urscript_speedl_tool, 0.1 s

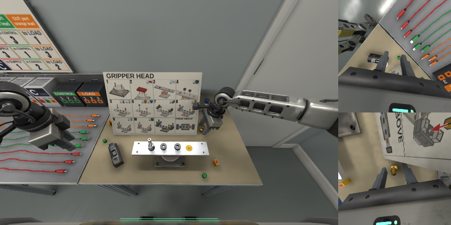R 171 482 316, -17 98 -1, -7 0 100, 43. L -350 371 183, 0 100 0, -54 0 84, 34. Base. Head 0 49. Camera 1360, 0 75 66, 100 0 0

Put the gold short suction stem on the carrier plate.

speedl(in_tool([-0.005, -0.002, 0.015, 0.00, 0.00, 0.00]), a=5) # right
rq_move(155) # right
speedl(in_tool([0.000, 0.000, 0.000, 0.00, 0.00, 0.00]), a=5) # left
rq_move(176) # left
set_base([0.000, 0.000, 0.00])
set_head([0.00, 0.00])
